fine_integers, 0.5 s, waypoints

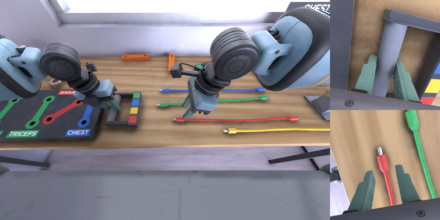R 420 -73 69, 1 26 -97, 100 -1 1, 32. L 459 204 25, 1 -20 -98, 1 -98 20, 26. Base. Head 0 57. Camera 215 0 389, 54 0 -84, 0 -100 0
41990,-7321,6872,-20970,-20818,-2858,3243,45911,20389,2514,29420,137,142,2595,0,0,0,-12,9997

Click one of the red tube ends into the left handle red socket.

41500,-6330,1099,-20807,-20964,-2833,3243,45931,20394,2610,29391,132,147,26,3,-6,1,-28,9987
